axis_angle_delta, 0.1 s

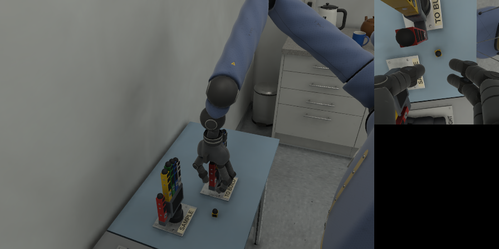R 546 51 168, 0 -2 -100, -100 7 0, 41, tips 0 -32 176, 15 31 178, -15 31 178. Base. Camera 176 768 941, 45 -70 -55, -85 -52 -4

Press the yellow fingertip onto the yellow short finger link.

position: -0.1 0.2 -5.2; rotation: 0.76 -0.62 0.21 0.7; gripper: 4.1; thumb: 0.0 0.0 0.0; index: 0.0 0.0 0.0; middle: 0.0 0.0 -0.1
